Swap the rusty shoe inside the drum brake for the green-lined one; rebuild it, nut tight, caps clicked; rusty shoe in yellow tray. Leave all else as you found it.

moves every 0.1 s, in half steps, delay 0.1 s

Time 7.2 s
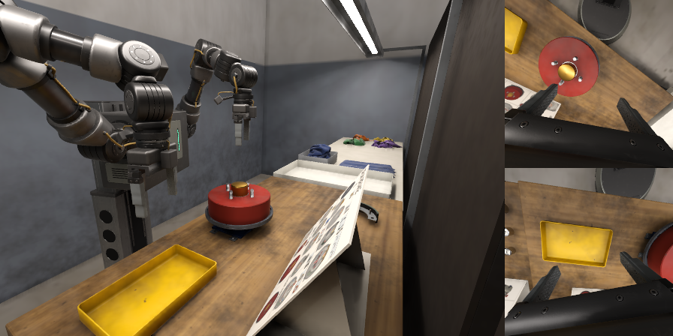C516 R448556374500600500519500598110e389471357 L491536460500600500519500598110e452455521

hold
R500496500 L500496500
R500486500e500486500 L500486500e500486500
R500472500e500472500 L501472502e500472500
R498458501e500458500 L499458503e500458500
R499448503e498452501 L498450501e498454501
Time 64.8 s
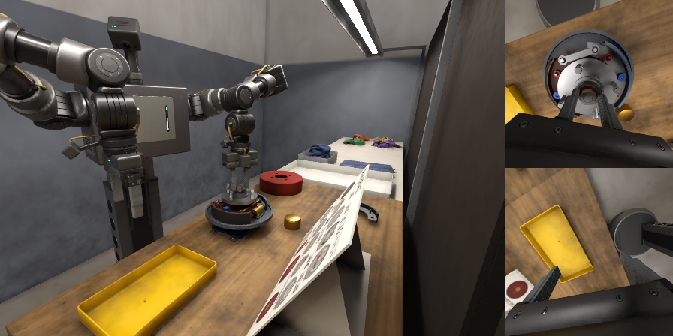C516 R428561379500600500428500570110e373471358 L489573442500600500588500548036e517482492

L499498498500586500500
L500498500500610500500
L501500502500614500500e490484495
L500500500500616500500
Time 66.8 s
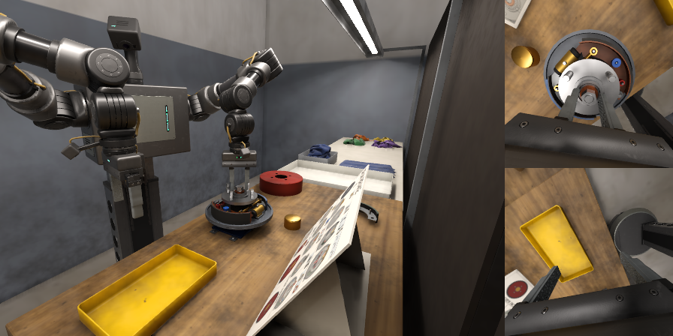C516 R428561378500600500428500570110e373471358 L489573442501600500401501517036e510468489

L498500501501616502500
L501500502500616500500
L500500500500614500500e504504502
L500500500500614500500
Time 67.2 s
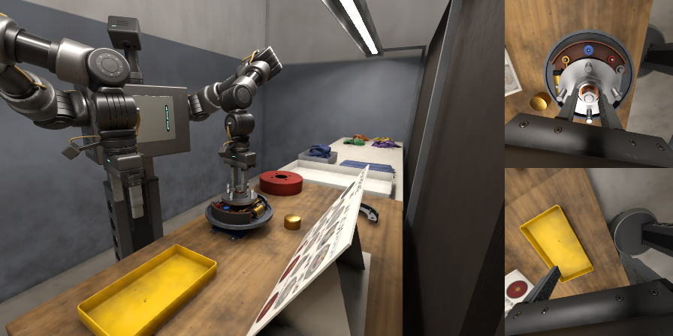C516 R428561378500600500428500570110e373471358 L489573442500600500453500588036e510468489

L500500500500608500500
L501500502500570500500
hold
hold
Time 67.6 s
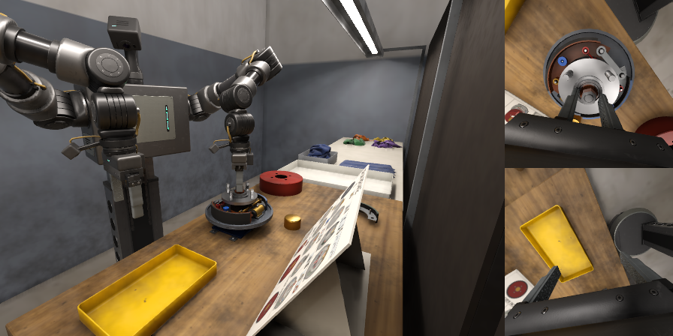C516 R428561378500600500428500570110e373471358 L489573442500600500502500600036e510468489

L500500500500500500464
hold
hold
hold
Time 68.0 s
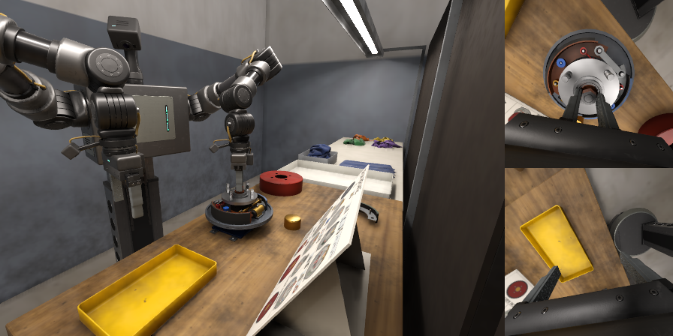C516 R428561378500600500428500570110e373471358 L489573442500600500503500600024e510468489

L500500500500492500500
L500500500500456500500
L500500500500414500500
L500500500500390500500
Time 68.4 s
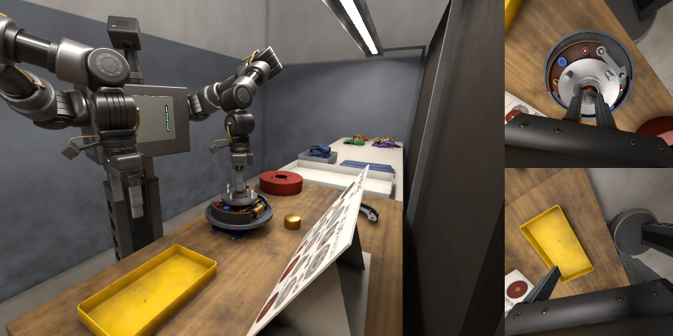C516 R428561378500600500428500570110e373471358 L489573442500600500474500597023e511469489

L500500500500384500500
L500500500500384500500
L500500500500384500500
L500500500500384500500e507510503
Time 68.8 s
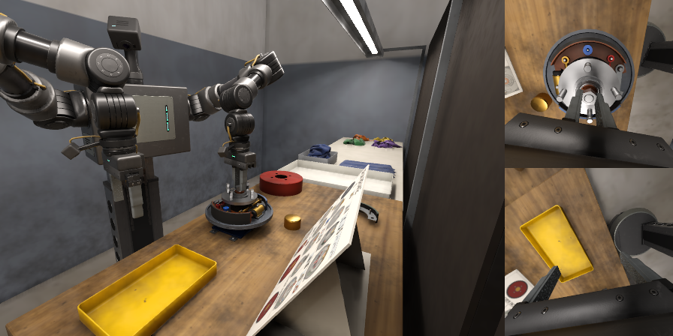C516 R428561379500600500428500570110e373471358 L489573442500600500418500557023e513473490

L500500500500386500500
L500500500500386500500
L500500500500384500500
L500500500499382498500e507512503
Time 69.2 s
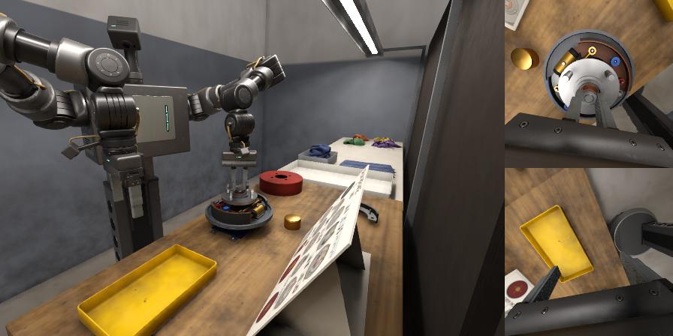C516 R428561378500600500428500570110e373471358 L489573442500600500402500480023e515475491

L502500499499384498500
L502500499500384500500
L502500499500384500500e506512501
L502500499500386500500
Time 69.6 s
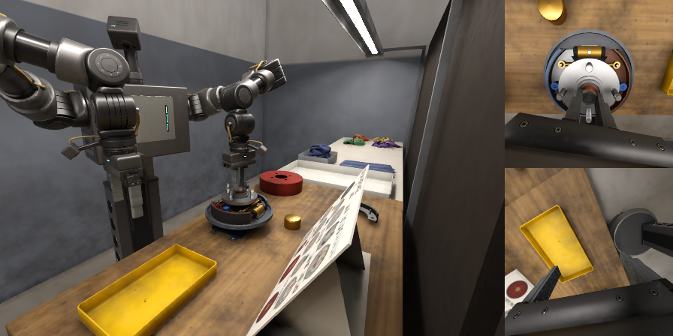C516 R427561378500600500428500570110e373471358 L489573442500600500447500415023e516478491

L502500499500386500500
L502500499502384499500e504512500
L503500501502384499500
L503500501500384500500
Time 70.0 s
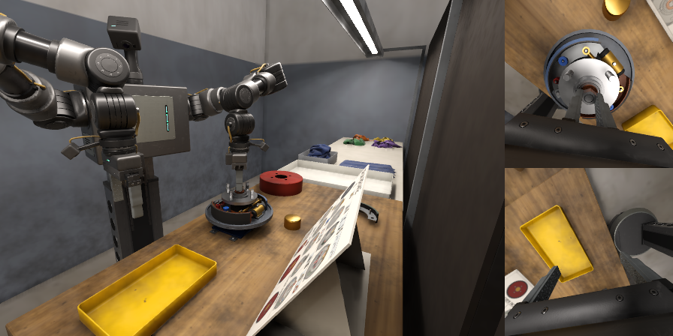C516 R428561379500600500428500570110e373471358 L489573442500600500524500403023e517481492

L501500502502384499500e497494499
L501500502502384499500e493484497
L501500502502384499500
L501500502502384499500e502504499
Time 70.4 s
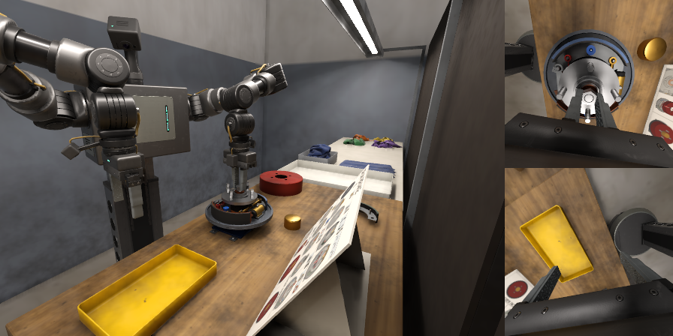C516 R428561378500600500428500570110e373471358 L489573442500600500591500459023e517480492

L501500502500386500500
L501500502500386500500
L501500502500392500500e499500498
L501500502500428500500
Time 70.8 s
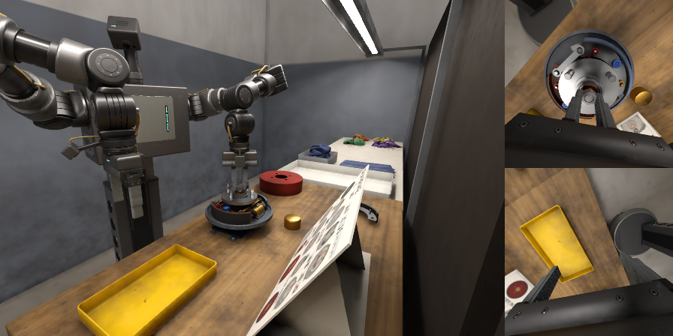C516 R428561378500600500428500570110e373471358 L489572442500600500596500528023e518482492

L501500502502470499500
hold
hold
hold
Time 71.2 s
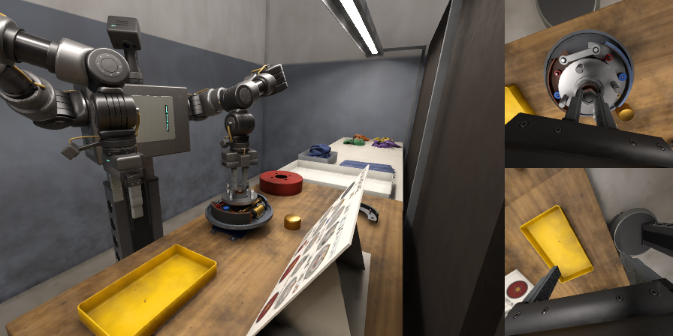C516 R428561378500600500428500570110e373471358 L489572442500600500588500548023e517481492

hold
L501500502500500500513
hold
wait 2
L497498499500526500500
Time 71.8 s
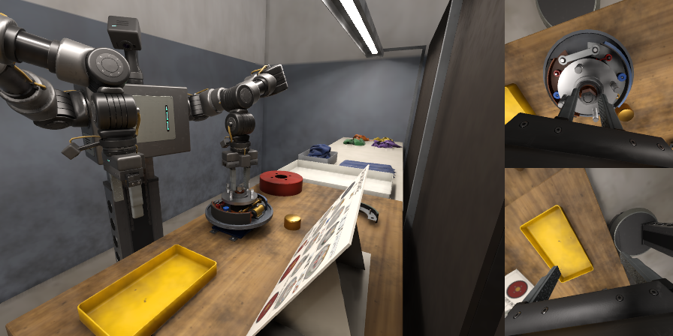C516 R428561379500600500428500570110e373471358 L489573443500600500588500548036e517481492

L497498499500568500500
L499500498500602500500e493484497
L500500500500614500500
L500500500500614500500
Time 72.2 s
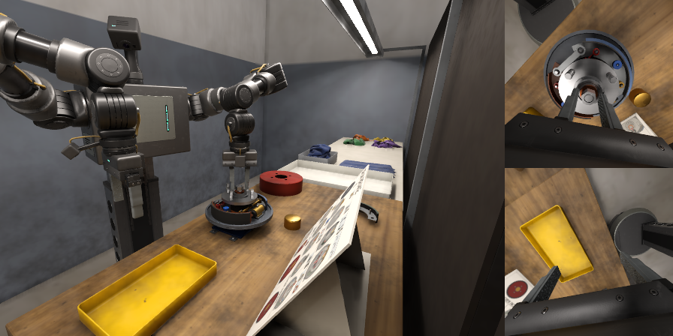C516 R428561378500600500428500570110e373471358 L489572442500600500598500481036e516479491

L498500501500614500500
L500500500500616500500e491484497
L501500502500616500500
L500498500500614500500
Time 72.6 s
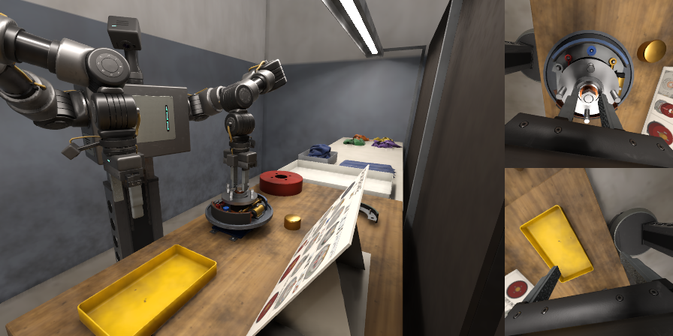C516 R428561378500600500428500570110e373471358 L489573442500600500562500422036e515476491

L498498501500614500500e491482497
L500500500500616500500
L500500500500616500500
L500500500500616500500
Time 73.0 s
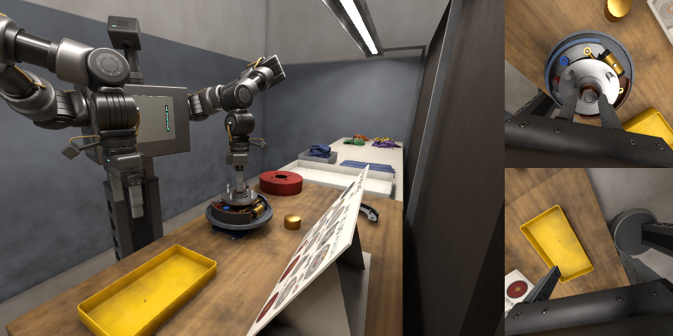C516 R428561378500600500428500570110e373471358 L489572442500600500486500401036e514474491

L500500500500614500500e491486497
L500500500500616500500
L500500500500616500500
L498498501500614500500e492484498
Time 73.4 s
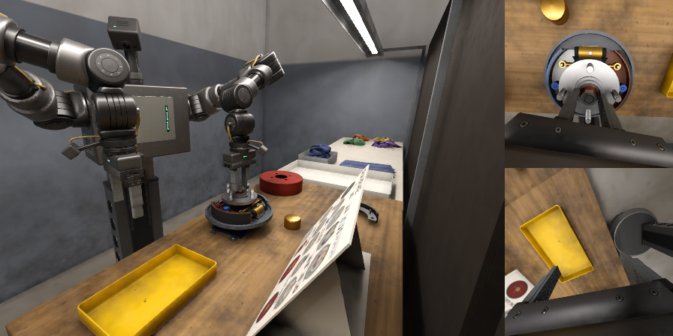C516 R428561378500600500428500570110e373471358 L489572442500600500419500441036e512471490

L498500501500614500500
L500500500500616500500
L500500500500616500500e491484497
L500498500500616500500
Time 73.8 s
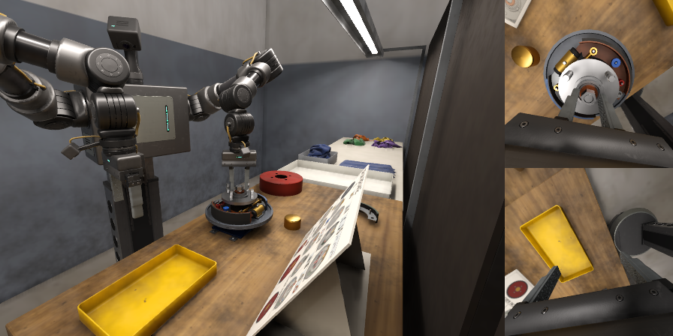C516 R428561378500600500428500570110e373471358 L489572442501600500404500527036e510468489

L500498500501616502500e501502502
L500500500501614502500
L501500502500616500500
L501500502500616500500
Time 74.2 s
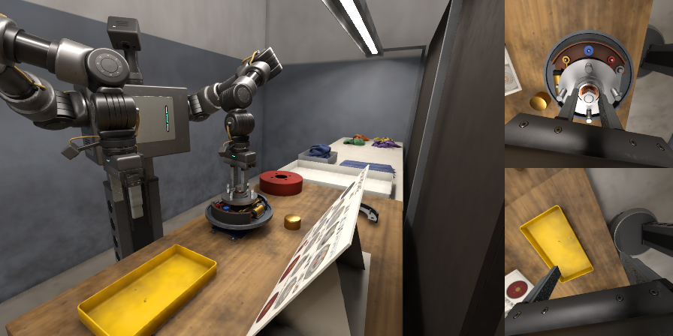C516 R428561378500600500428500570110e373471358 L489572442500600500444500583036e510468489

L500500500500616500500e506506501
L499500498500590500500
L500500500500548500500
hold
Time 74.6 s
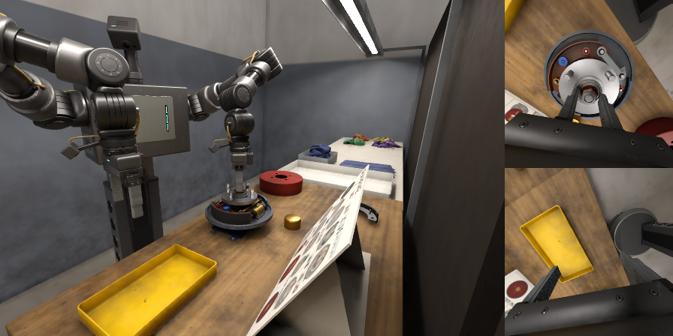C516 R428561378500600500428500570110e373471358 L489573442501600500502500600036e510468489

hold
L500500500500498500464
hold
L500500500
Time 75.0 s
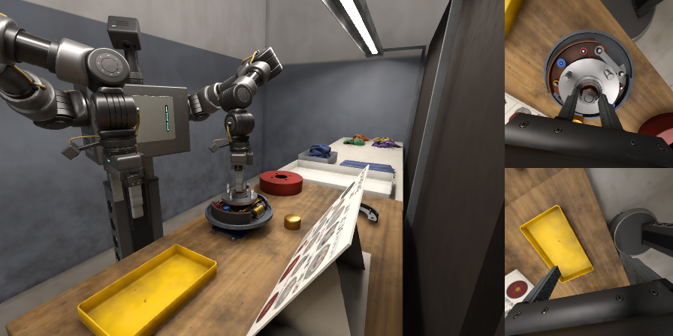C516 R428561378500600500428500570110e373471358 L489572442500600500502500600024e510468489

hold
hold
hold
L500500500500478500500
L500500500500436500500
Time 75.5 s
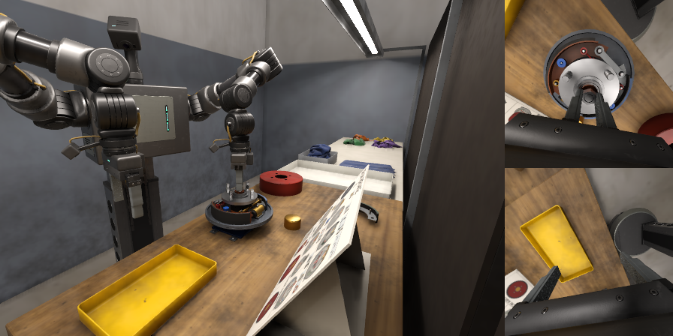C516 R428561378500600500428500570110e373471358 L489572442500600500498500600023e510468489

L500500500500404500500
L500500500500392500500
L500500500500390500500
L500500500500392500500e507510503
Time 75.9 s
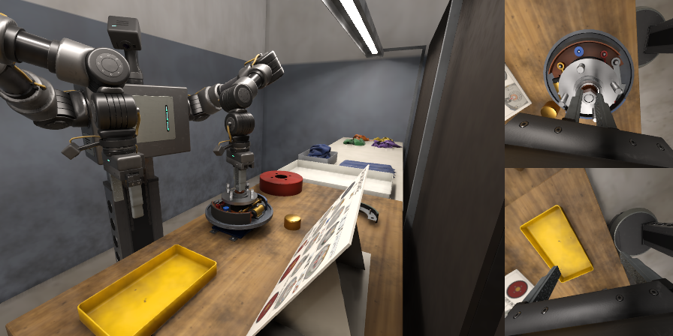C516 R428561379500600500428500570110e373471358 L489572442500600500433500575023e513472490

L500500500500390500500
L500500500500390500500
L500500500499390498500
L500500500499390498500e506512501
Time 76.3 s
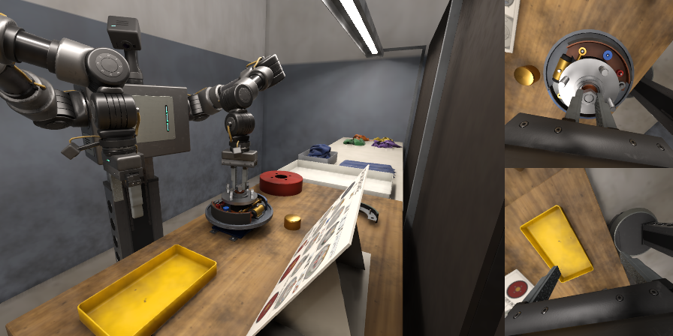C516 R428561378500600500428500570110e373471358 L489572442500600500400500498023e514474491

L500500500500390500500
L500500500500390500500
L500500500499390498500e503508501
L502500499499390498500
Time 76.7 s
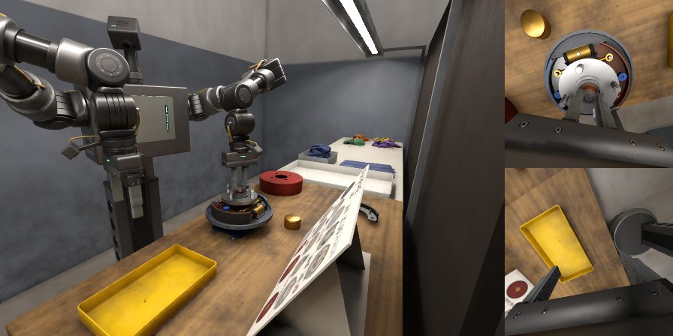C516 R428561378500600500428500570110e373471358 L489572442500600500423500436023e515477491

L502500499500390500500
L502500499500390500500
L502500499500390500500e502506499
L502500499500390500500
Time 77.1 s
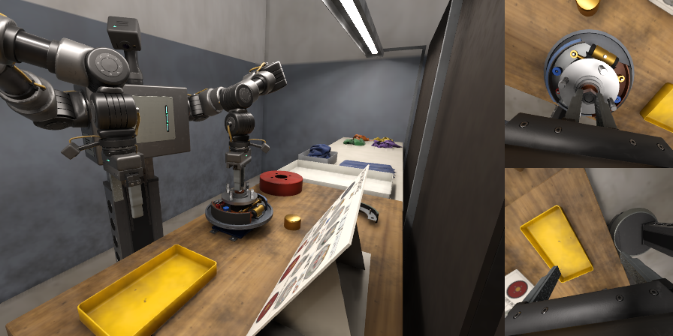C516 R428561379500600500428500570110e373471358 L489572442500600500498500400023e516479492

L502500499502390499500
L501500502502390499500
L501500502500390500500e497494499
L501500502500390500500
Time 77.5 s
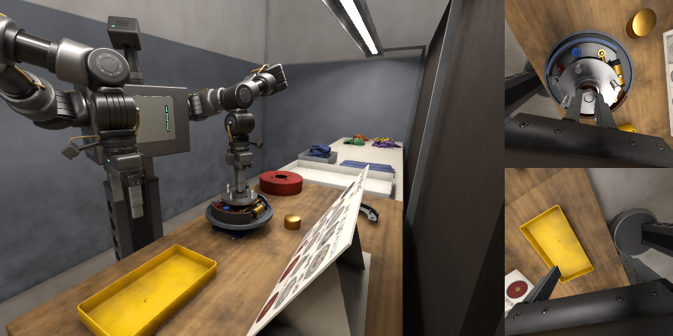C516 R428561378500600500428500570110e373471358 L489572442500600500561500421023e517480492

L500500500502390499500e498496497
L500500500500390500500
L500500500500390500500
L500500500500390500500e500500500
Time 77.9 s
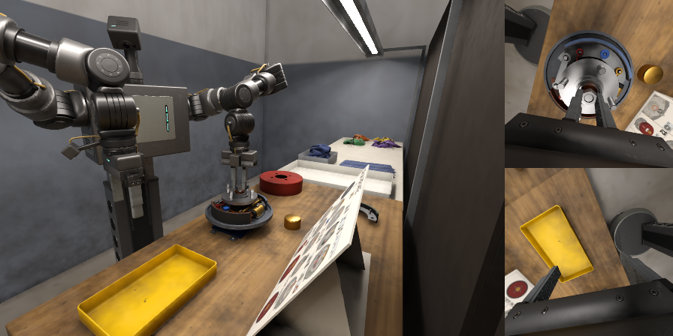C516 R428561378500600500428500570110e373471358 L489572442500600500600500495023e517481492

L500498500500414500500e492480498
L500494500500454500500
hold
hold
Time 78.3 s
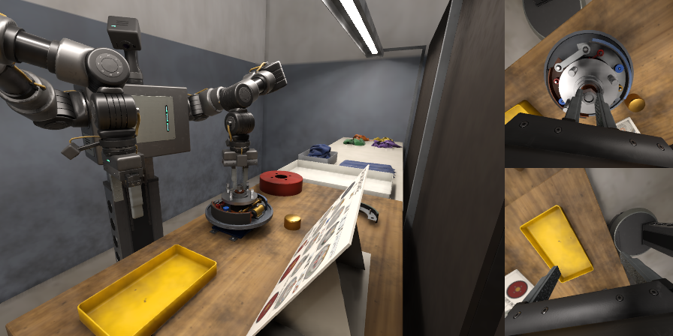C516 R428561378500600500428500570110e373471358 L489571442500600500597500524023e516478492

L501498502500500500500
hold
hold
L498480501
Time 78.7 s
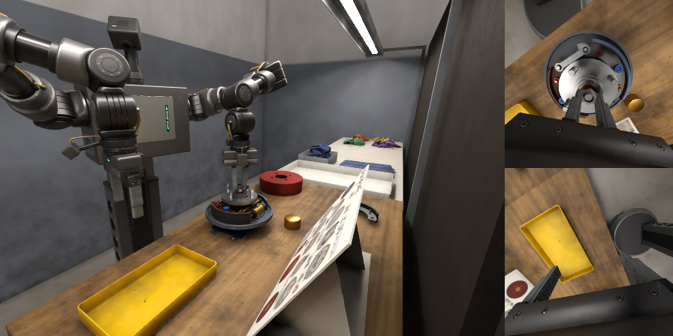C516 R428561378500600500428500570110e373471358 L489571442500600500597500524023e516478492

L499460503
L505448516500504500500
L509454537500506500500
L518486565500512500500e518486562
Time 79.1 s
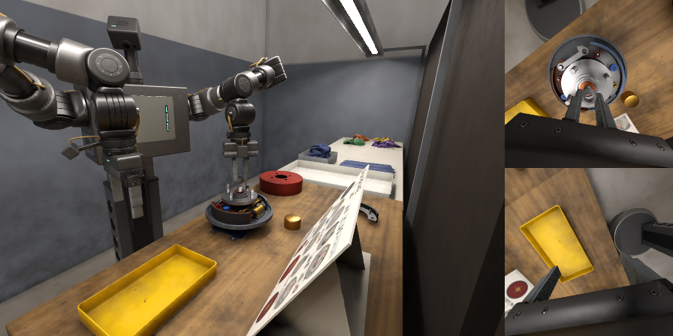C516 R428561378500600500428500570110e373471358 L490562447500600500598500522023e516473497

L526524588500516500500e532510575
L532548601501516502500e537526583
L532550601501516502500e536536586
L531550599502518499500e532540587
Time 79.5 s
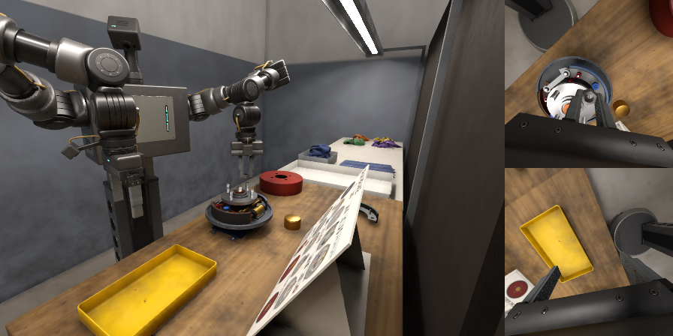C516 R428561379500600500428500570110e373471358 L497571467500600500600500510023e523477513

L527554597502518499500e529546586
L525562586500514500500e522548579
L519572571500512500500e519558559
L514580548e516562535
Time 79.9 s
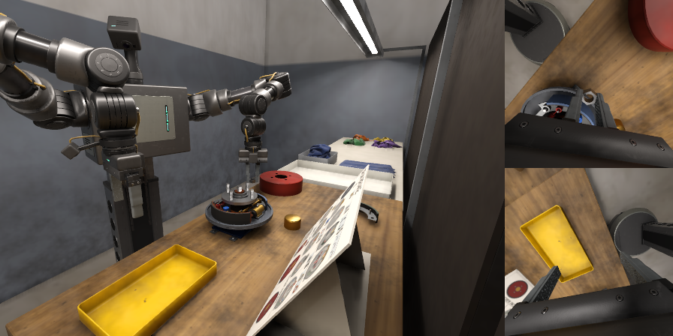C516 R428561379500600500428500570110e373471358 L501582481500600500600500501023e529487529

L508584528500504500500e511562510
L504582509
L501578502
L500564500
